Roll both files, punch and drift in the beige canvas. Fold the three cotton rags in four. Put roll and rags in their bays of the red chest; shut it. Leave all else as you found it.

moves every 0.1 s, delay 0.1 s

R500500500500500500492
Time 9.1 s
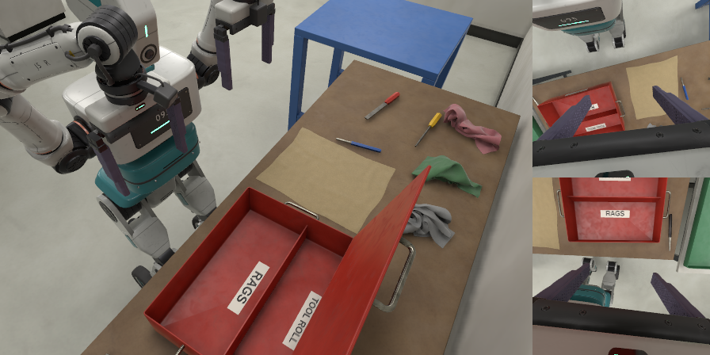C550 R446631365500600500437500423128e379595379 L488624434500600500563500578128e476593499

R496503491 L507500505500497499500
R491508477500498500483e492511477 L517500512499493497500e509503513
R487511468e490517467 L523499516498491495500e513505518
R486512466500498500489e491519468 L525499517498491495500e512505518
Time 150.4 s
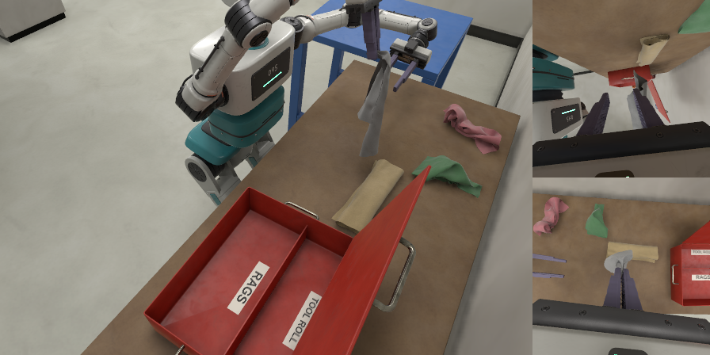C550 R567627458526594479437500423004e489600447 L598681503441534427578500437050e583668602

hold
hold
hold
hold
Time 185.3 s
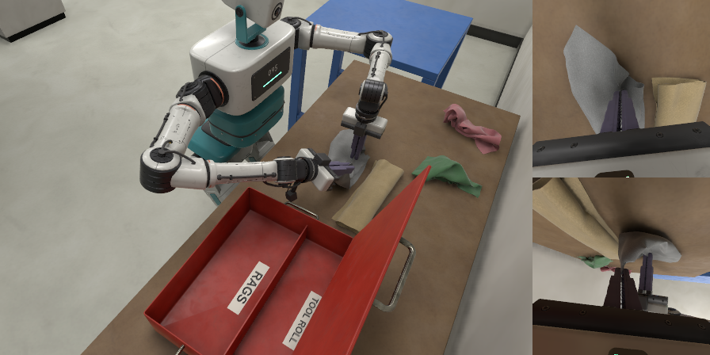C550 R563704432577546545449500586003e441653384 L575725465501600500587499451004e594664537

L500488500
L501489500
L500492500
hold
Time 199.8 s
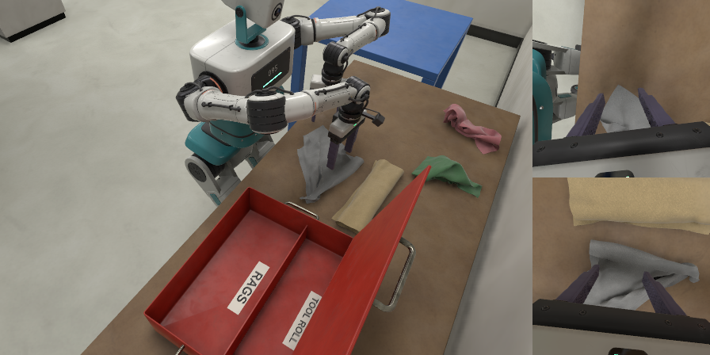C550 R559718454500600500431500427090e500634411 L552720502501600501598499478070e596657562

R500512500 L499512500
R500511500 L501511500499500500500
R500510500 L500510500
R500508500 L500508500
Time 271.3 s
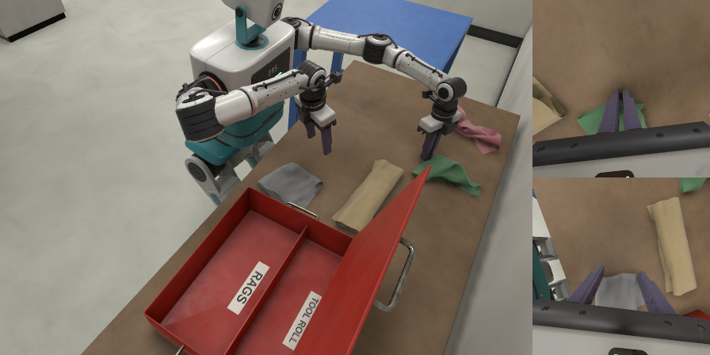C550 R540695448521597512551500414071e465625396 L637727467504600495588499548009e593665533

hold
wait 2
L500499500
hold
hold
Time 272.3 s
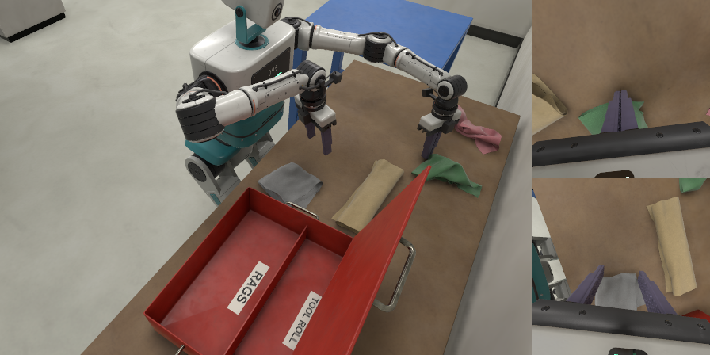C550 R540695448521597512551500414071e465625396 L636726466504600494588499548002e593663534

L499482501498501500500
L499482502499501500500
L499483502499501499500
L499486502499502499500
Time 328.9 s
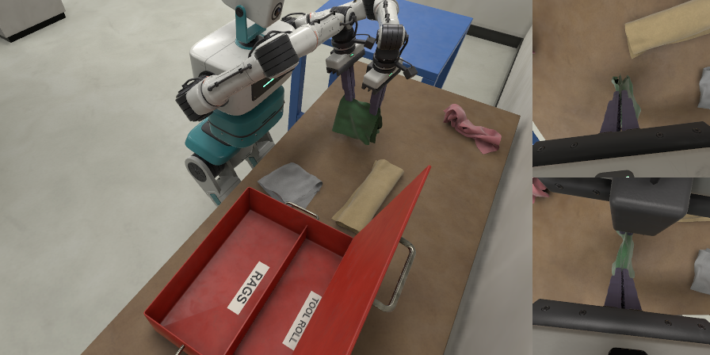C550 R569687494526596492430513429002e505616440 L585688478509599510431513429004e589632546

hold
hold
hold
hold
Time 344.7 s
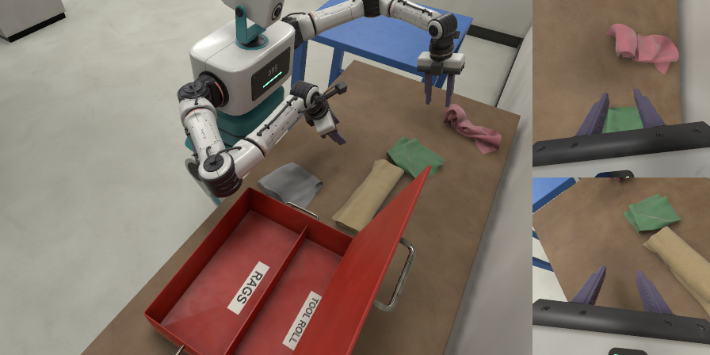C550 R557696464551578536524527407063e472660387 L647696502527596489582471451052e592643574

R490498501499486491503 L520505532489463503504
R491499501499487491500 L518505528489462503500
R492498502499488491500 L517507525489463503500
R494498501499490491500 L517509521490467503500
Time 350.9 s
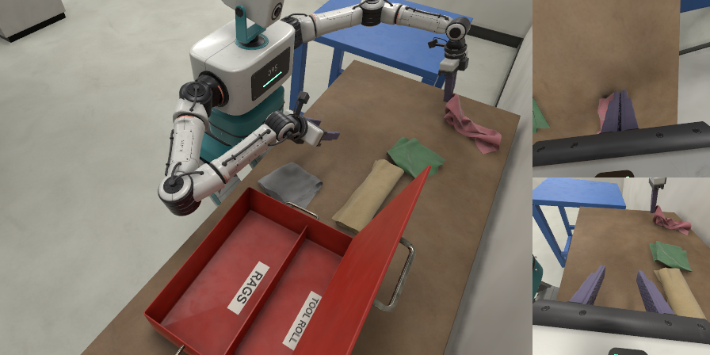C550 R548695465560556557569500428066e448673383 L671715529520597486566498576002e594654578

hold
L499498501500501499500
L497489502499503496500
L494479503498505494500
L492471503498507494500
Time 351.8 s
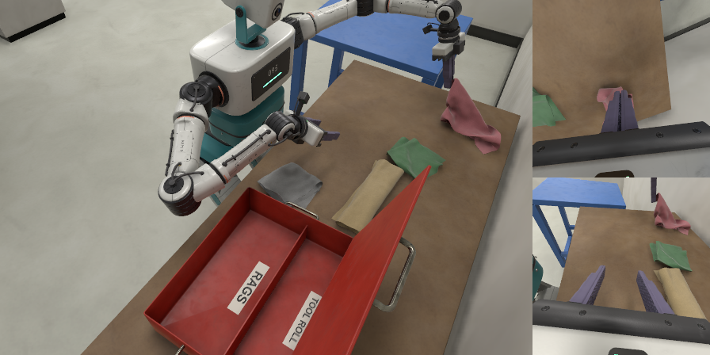C550 R548695465560556558569500428066e448673383 L666698531531593480574490567002e588650591

L487463505499507493500
L485462504498508491500
L484461503498509489500
L481459502498510489500
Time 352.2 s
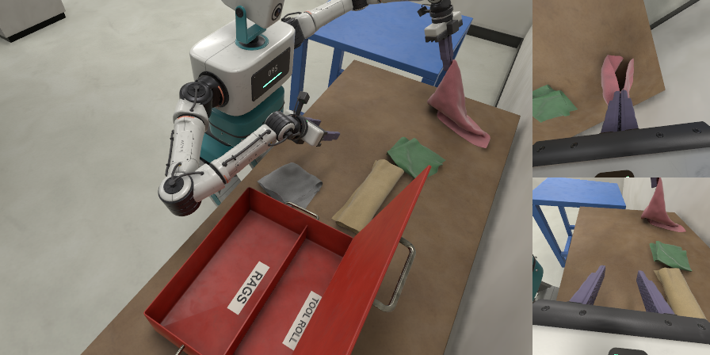C550 R548695465560556558569500428066e448673383 L661684533538589475578484560002e583649600

L479458502497510489500
L477459501497510488500
L476460500498510488500
L476462498498510488500
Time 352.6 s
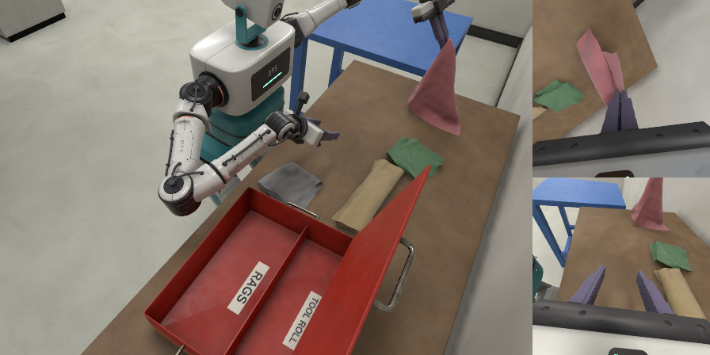C550 R548695465560556558569500428066e448673383 L651663534550578463582470548002e578651608

L477465496498510489500
L477468495498510489500
L476470493500510490500
L474471491501509490500e495495504
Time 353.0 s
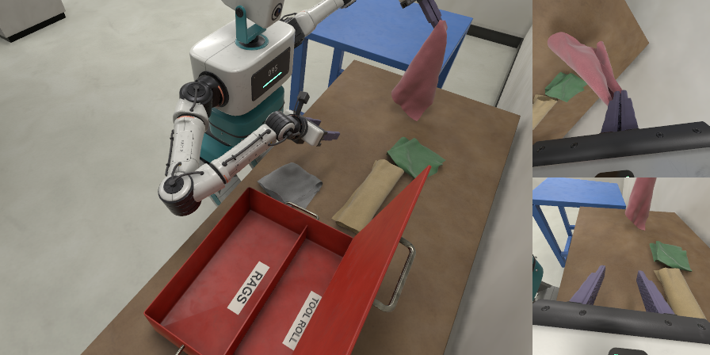C550 R548695465560556558569500428066e448673383 L640647532557567453582456536002e574653612

L473472489501510490500
L473472488500510490500
L472475487500510490500
L472478485500510489500
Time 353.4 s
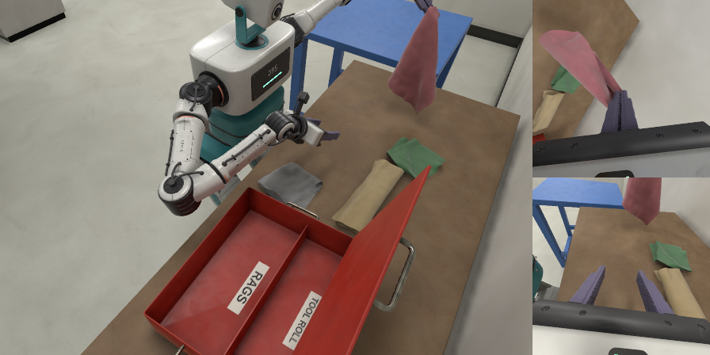C550 R548695465560556557569500428066e448673383 L628634528559559445579443524002e573651613

L472480484500510489500
L473485483501510490500
L475490481501509490500
L475495480501508492500
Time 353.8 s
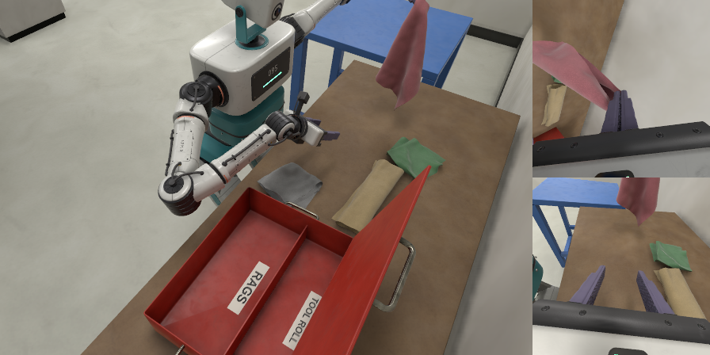C550 R548695465560556557569500428066e448673383 L616626521560549437571430512002e572650613

L474497479502507494500
L474498478503506494500
L473499476503506494500e501485493
L472500474503506494500
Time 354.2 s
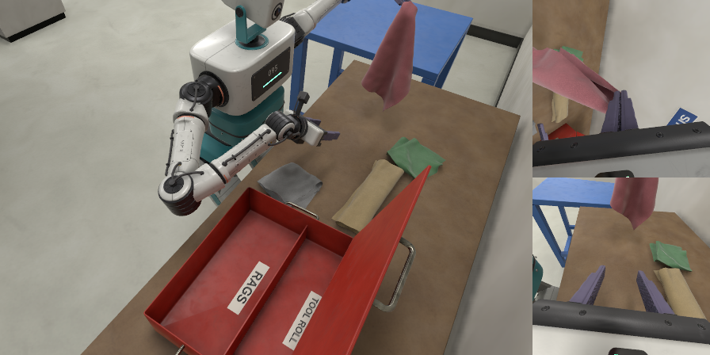C550 R548695465560556557569500428066e448673383 L606624513558545432564423504002e573647611

L471499474503506494500
L473499475503506494500
L475499475503506494500
L476499477502506494500
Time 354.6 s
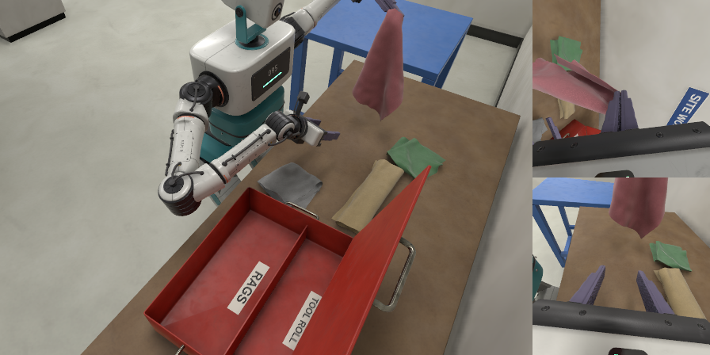C550 R548695465560556557569500428066e448673383 L592624501556542429555417494002e575639606

L478499479502506494500
L482499483503506494500
L486500487503505495500
L492500493502503497500e498493497
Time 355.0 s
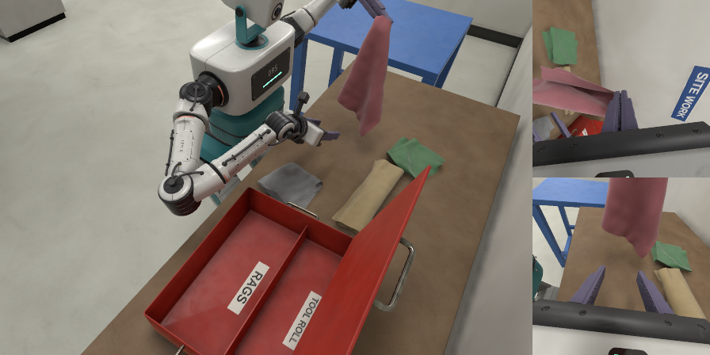C550 R548695465560556557569500428066e448673383 L583623491554540426547413486002e576632600

hold
hold
L500500500
hold
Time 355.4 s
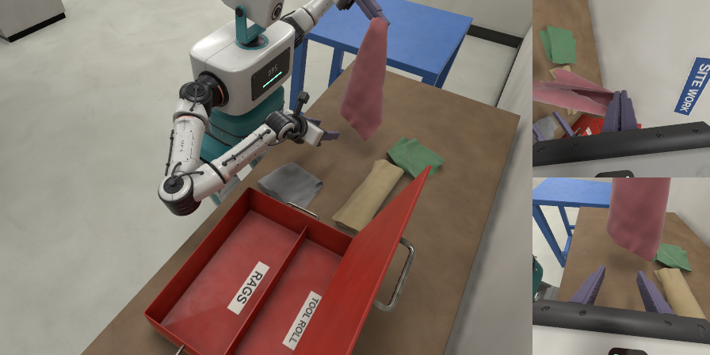C550 R548695465560556557569500428066e448673383 L580623490553540426544412484002e575630599

hold
hold
hold
hold
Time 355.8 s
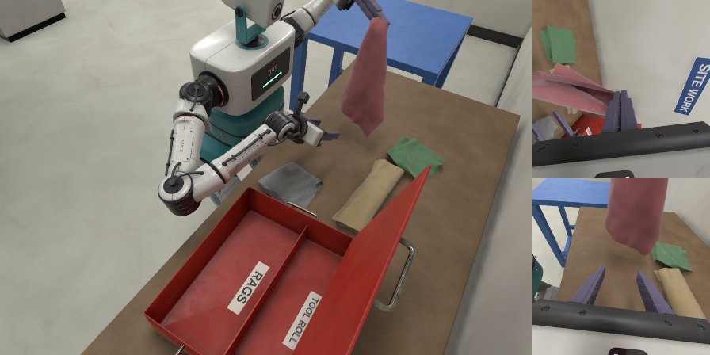C550 R548695465560556557569500428066e448673383 L580623490553540426544412484002e575630599

hold
hold
hold
hold
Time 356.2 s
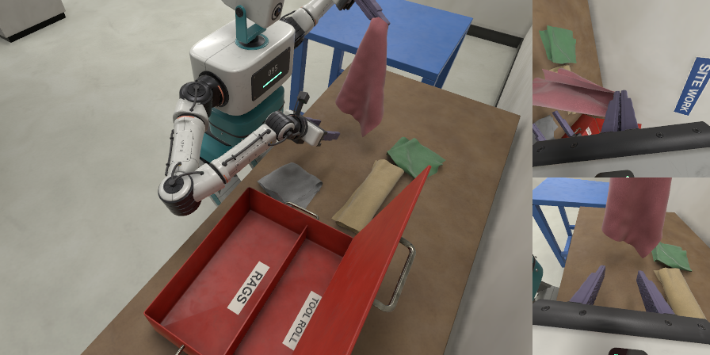C550 R548695465560556557569500428066e448673383 L580623490553540426544412484002e575630599

hold
hold
hold
hold
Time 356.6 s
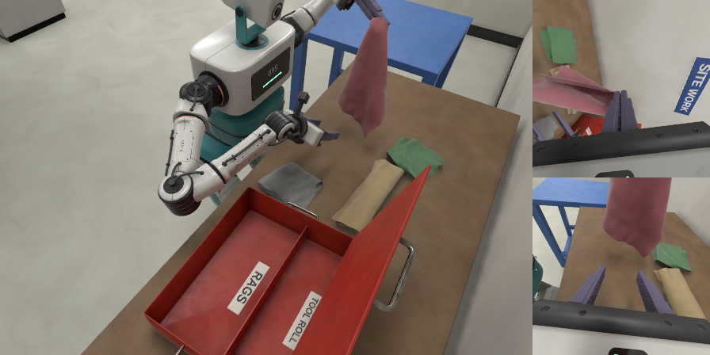C550 R548695465560556557569500428066e448673383 L580623490553540426544412484002e575630599

hold
hold
hold
hold
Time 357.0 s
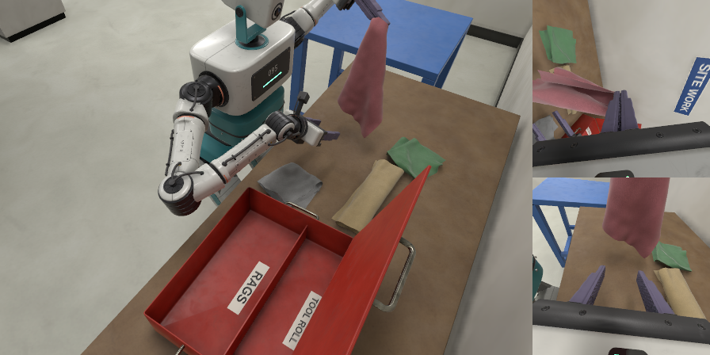C550 R548695465560556557569500428066e448673383 L580623490553540426544412484002e575630599

hold
hold
hold
hold
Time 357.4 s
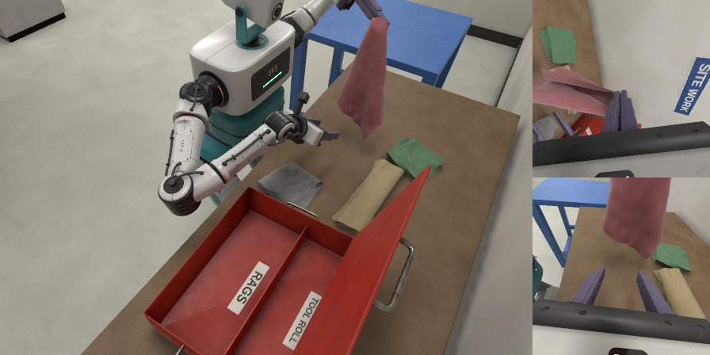C550 R548695465560556557569500428066e448673383 L580623490553540426544412484002e575630599

hold
hold
hold
hold
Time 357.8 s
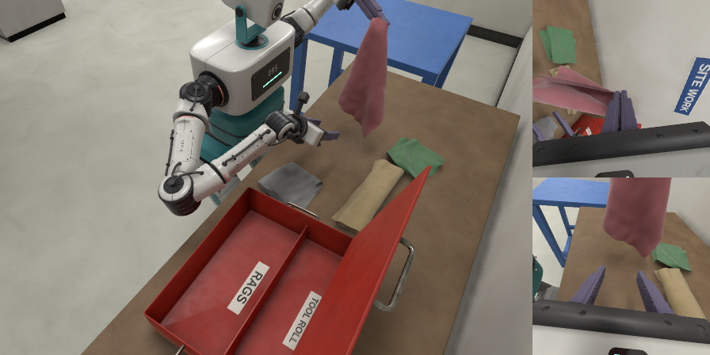C550 R548695465560556557569500428066e448673383 L580623490553540426544412484002e575630599

hold
hold
hold
hold
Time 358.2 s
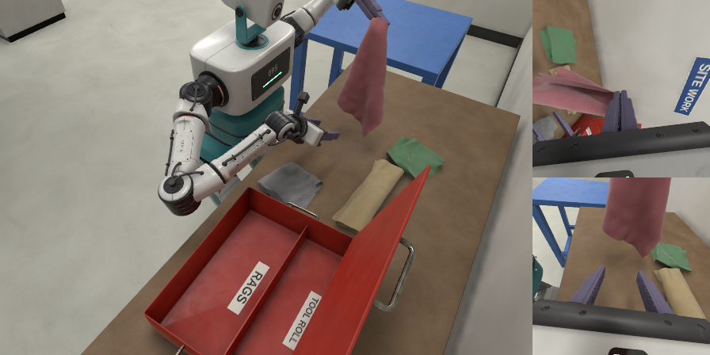C550 R548695465560556557569500428066e448673383 L580623490553540426544412484002e575630599

hold
hold
hold
hold
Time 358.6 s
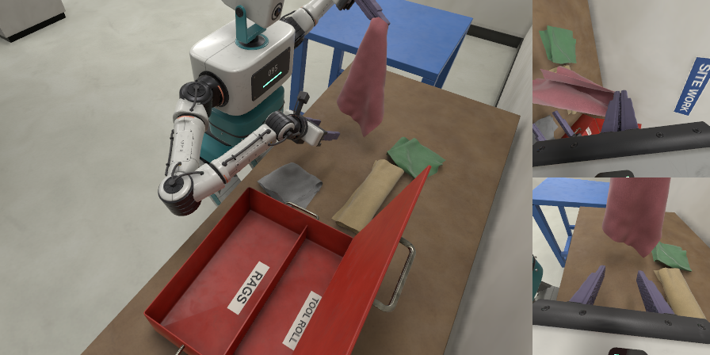C550 R548695465560556557569500428066e448673383 L580623490553540426544412484002e575630599

hold
hold
hold
hold
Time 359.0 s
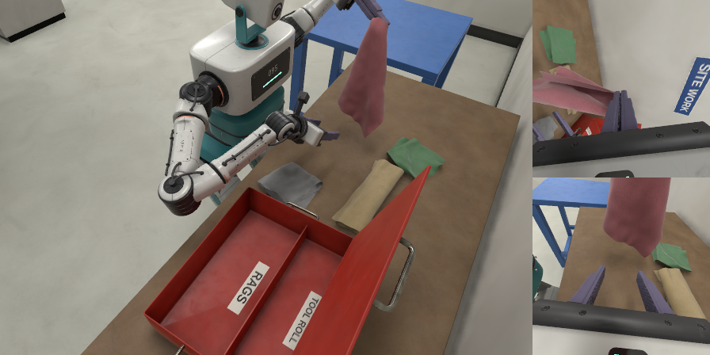C550 R548695465560556557569500428066e448673383 L580623490553540426544412484002e575630599

hold
hold
hold
L500500500501505497500
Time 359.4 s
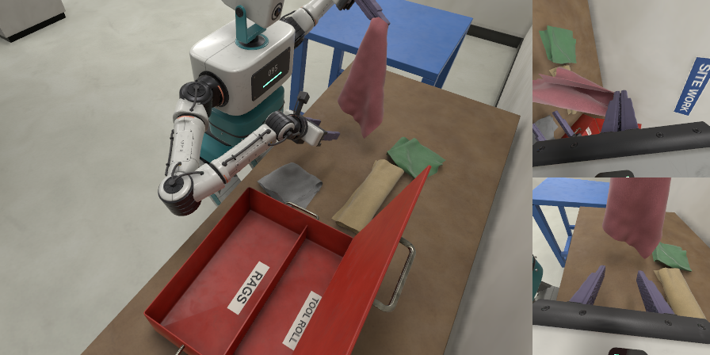C550 R548695465560556557569500428066e448673383 L580623490553540426544412484002e575630599

L500501501503510494500
L501501502504512493500
L501501501504512493500
L500502501504512493500
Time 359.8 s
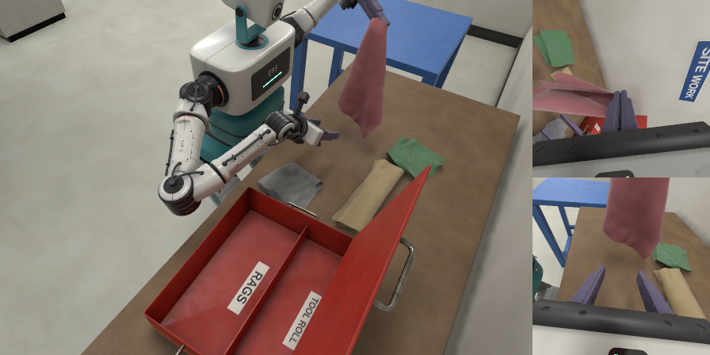C550 R548695465560556557569500428066e448673383 L581624490545540420533409474002e576635602

L500502502504511493500
L501501503504511494500
L501501502504512494500
L501503502505512493500
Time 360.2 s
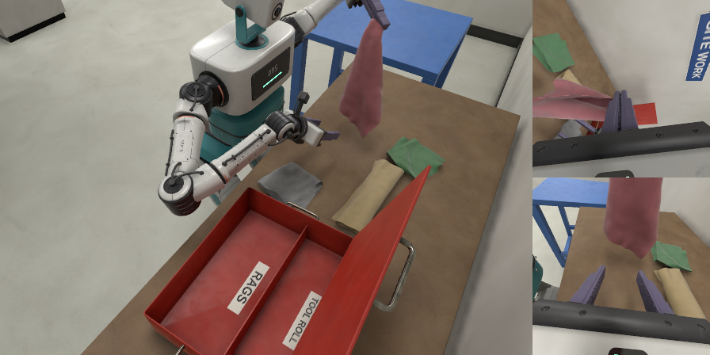C550 R548695465560556557569500428066e448673383 L581624491535541416518409464002e576641605

L500502503504511493500
L500502503504511493500
L501503503504511493500
L501503503504512493500
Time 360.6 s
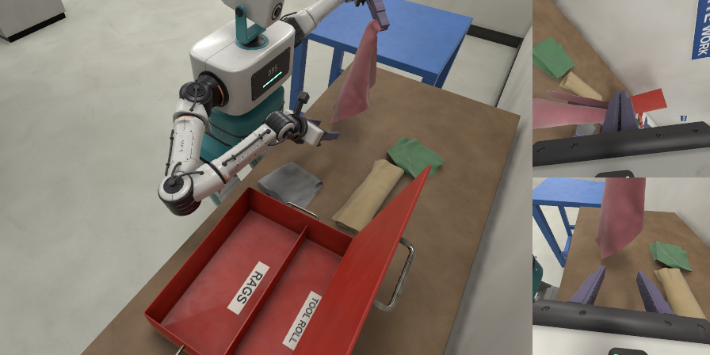C550 R548695465560556557569500428066e448673383 L581626492524543413501410456002e576644607

L501502503504512493500
L500503503505511493500
L500504503505511493500
L501503503503511494500
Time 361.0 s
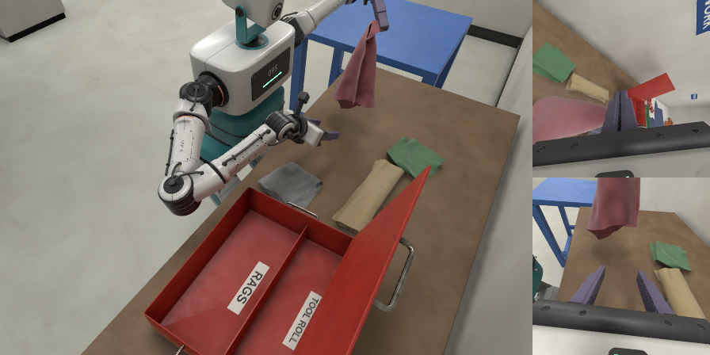C550 R548695465560556557569500428066e448673383 L581627493513547413484414451002e577646607

L501502503501510494500
L501503503501510494500e498502503
L501503503501510494500
L501503504501510494500
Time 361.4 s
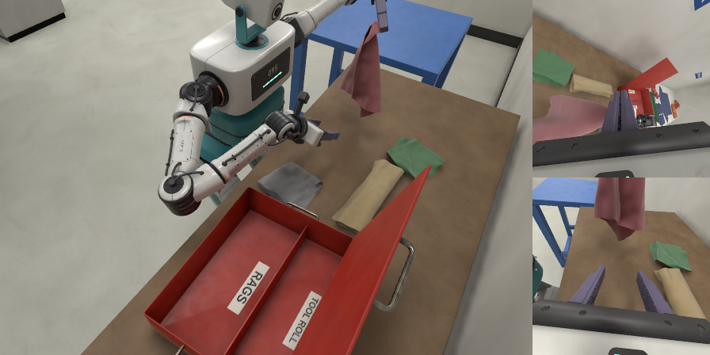C550 R548695465560556557569500428066e448673383 L581628495504548413468418453002e577648607

L501504504501510494500
L501504504501510494500
L500503503501510493500
L500503503501510493500
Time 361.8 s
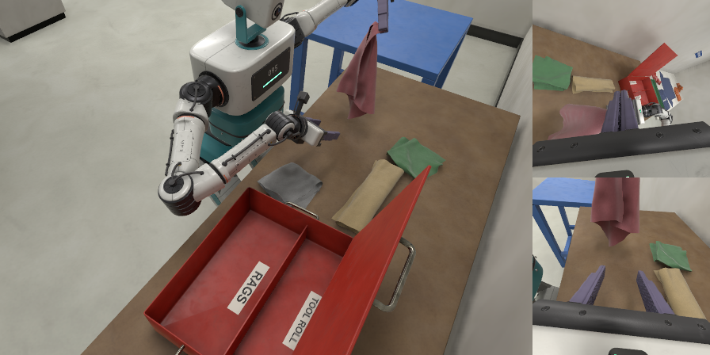C550 R548695465560556557569500428066e448673383 L582630496495550413454422458002e577649607

L500504503501510494500
L501503504501510494500
L501504504502510494500
L500503503501510494500
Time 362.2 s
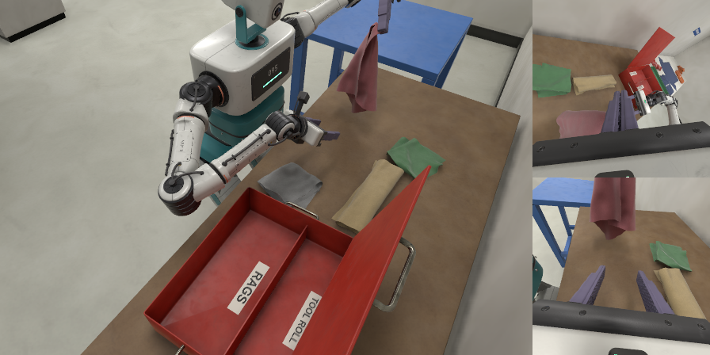C550 R548695465560556557569500428066e448673383 L582631498486552416440428465002e578650606

L500503502501510494500
L500503503501510494500
L500502502501509494500
hold
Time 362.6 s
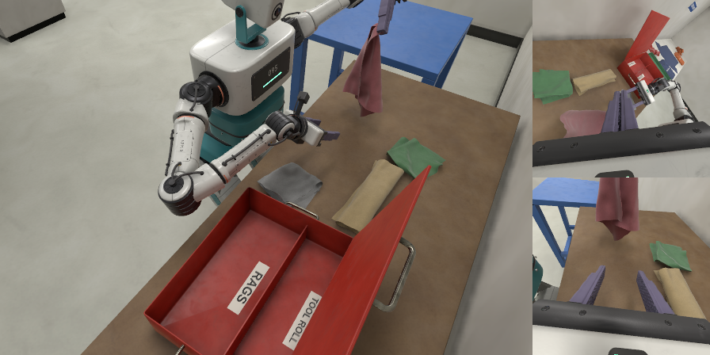C550 R548695465560556557569500428066e448673383 L582633499479555419429434474002e580649604

L499500500500502499500
hold
hold
hold
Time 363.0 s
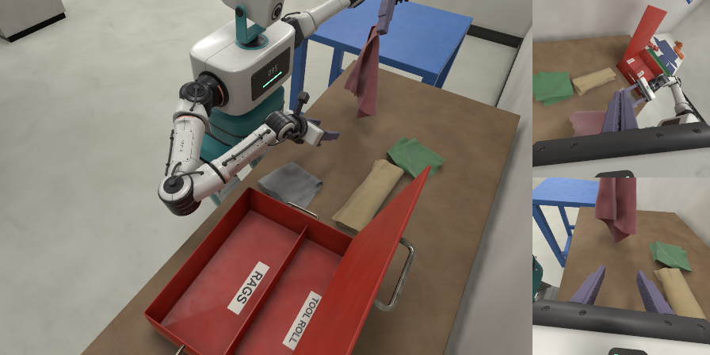C550 R548695465560556557569500428066e448673383 L582633499477555420427436477002e580649603

hold
hold
hold
hold
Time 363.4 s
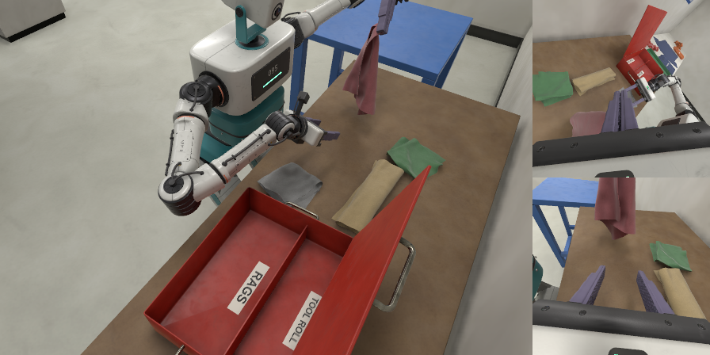C550 R548695465560556557569500428066e448673383 L582633499477555420427436477002e580649603

hold
hold
hold
hold
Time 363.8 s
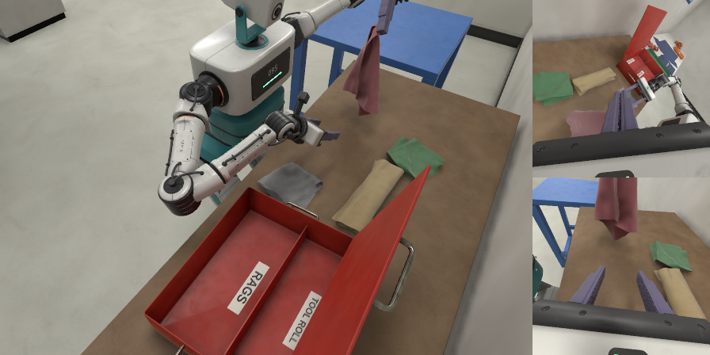C550 R548695465560556557569500428066e448673383 L582633499477555420427436477002e580649603

hold
hold
hold
hold
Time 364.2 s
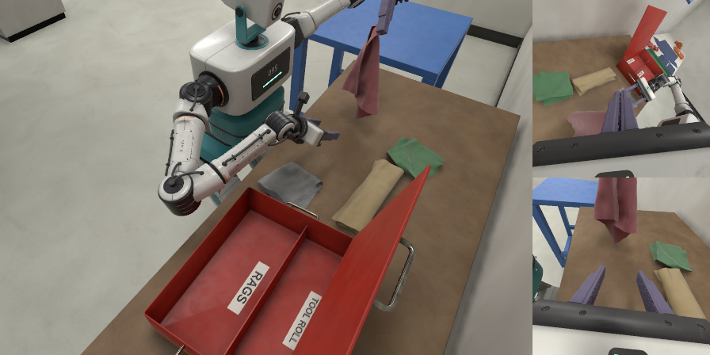C550 R548695465560556557569500428066e448673383 L582633499477555420427436477002e580649603

hold
hold
hold
hold
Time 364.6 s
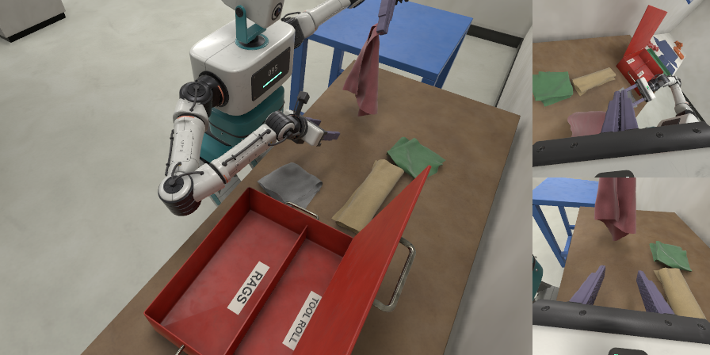C550 R548695465560556557569500428066e448673383 L582633499477555420427436477002e580649603

hold
hold
hold
hold
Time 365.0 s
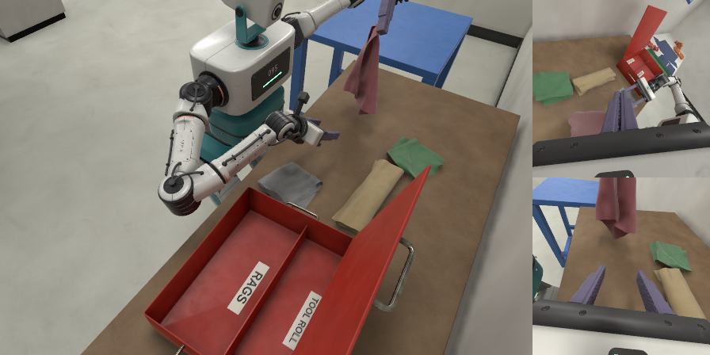C550 R548695465560556557569500428066e448673383 L582633499477555420427436477002e580649603

hold
hold
hold
hold
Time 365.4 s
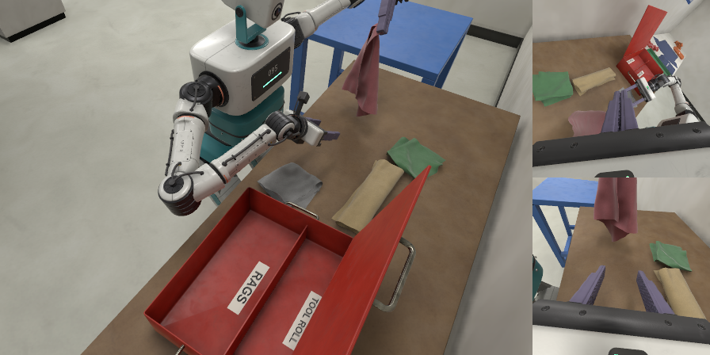C550 R548695465560556557569500428066e448673383 L582633499477555420427436477002e580649603

hold
hold
hold
hold
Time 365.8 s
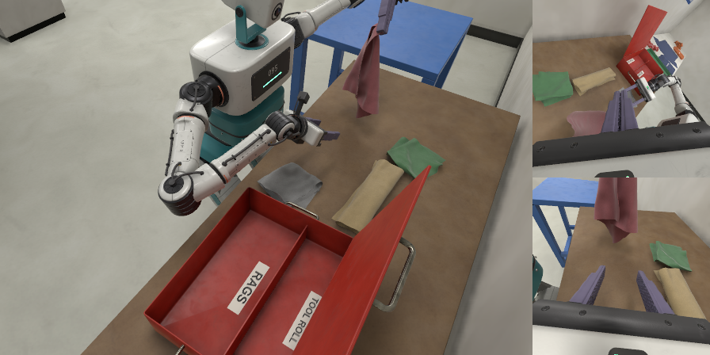C550 R548695465560556557569500428066e448673383 L582633499477555420427436477002e580649603

hold
hold
hold
hold
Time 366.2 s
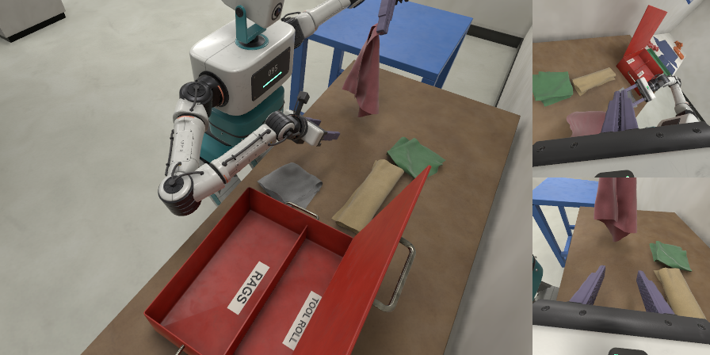C550 R548695465560556557569500428066e448673383 L582633499477555420427436477002e580649603

hold
hold
hold
hold
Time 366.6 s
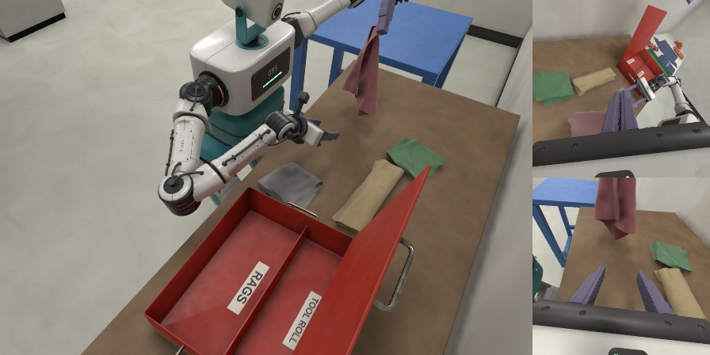C550 R548695465560556557569500428066e448673383 L582633499477555420427436477002e580649603

hold
hold
hold
hold
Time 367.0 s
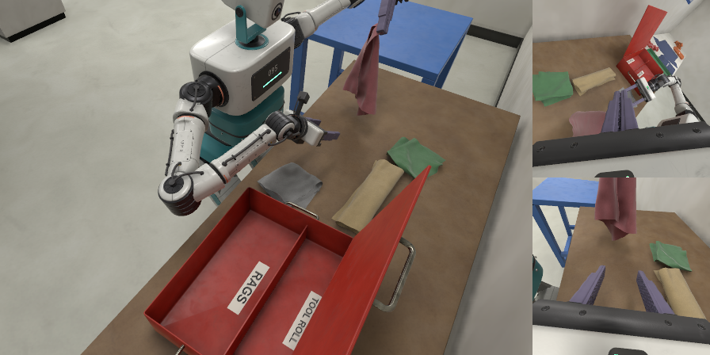C550 R548695465560556557569500428066e448673383 L582633499477555420427436477002e580649603

hold
hold
hold
hold
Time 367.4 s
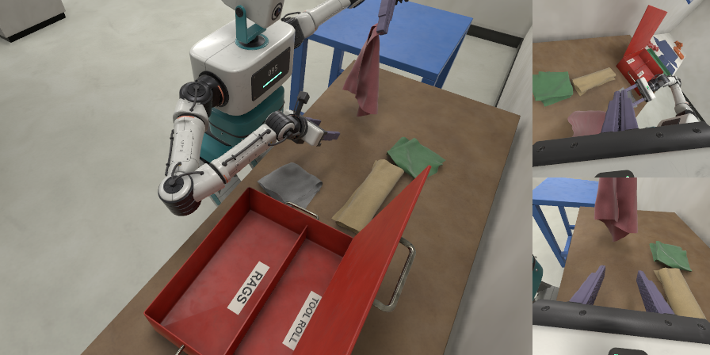C550 R548695465560556557569500428066e448673383 L582633499477555420427436477002e580649603

hold
hold
hold
hold
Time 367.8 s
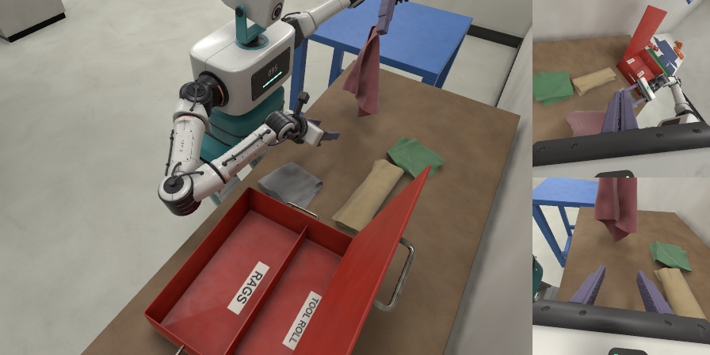C550 R548695465560556557569500428066e448673383 L582633499477555420427436477002e580649603

hold
hold
hold
hold
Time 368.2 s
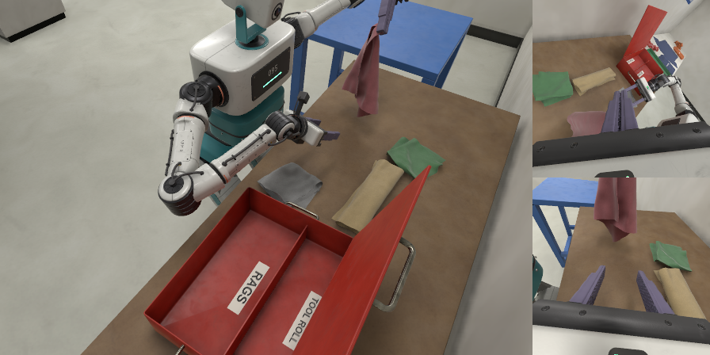C550 R548695465560556557569500428066e448673383 L582633499477555420427436477002e580649603

hold
hold
hold
hold
